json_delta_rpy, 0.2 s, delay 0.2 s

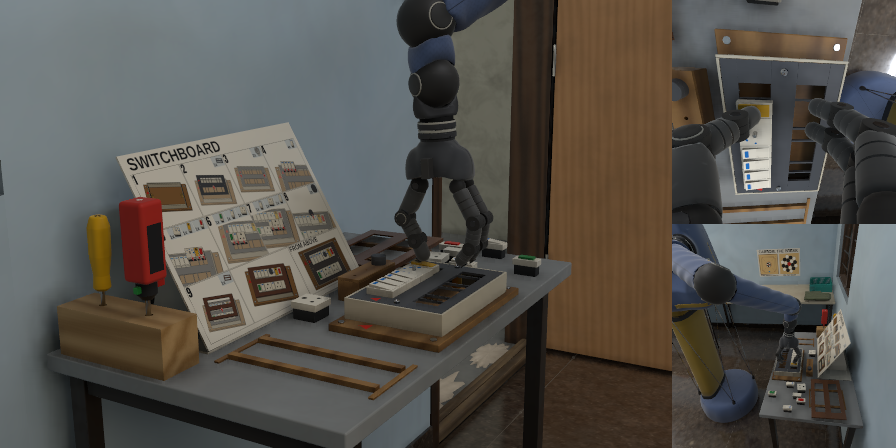R 643 -322 86, -8 1 -100, -99 8 8, 53, tips 0 -38 177, 15 37 178, -15 37 178. Camera 136 995 467, 46 -86 -23, -88 -47 -2

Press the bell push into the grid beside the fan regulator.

{"arm": {"position": {"x": -0.7, "y": -0.3, "z": -2.4}}}
